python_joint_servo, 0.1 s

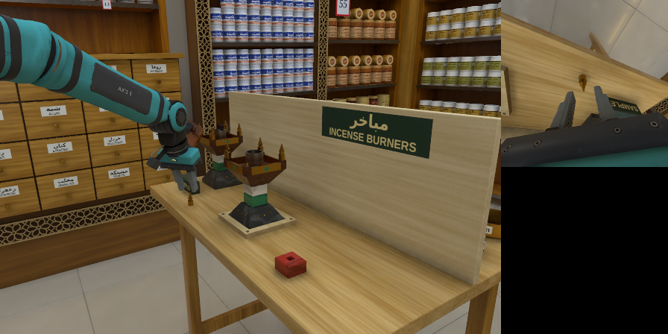R joints -21 4 109 1 48 0, 696 249 60, 30 12 -95, -37 93 1, 33. Camera 110 -587 395, 68 68 -27, 70 -72 -3
arm.servo_j([-0.371, 0.069, 1.909, 0.010, 0.834, -0.008])
arm.gripper.move(0.033)

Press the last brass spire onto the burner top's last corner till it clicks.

arm.servo_j([-0.369, 0.087, 1.929, 0.012, 0.796, -0.016])
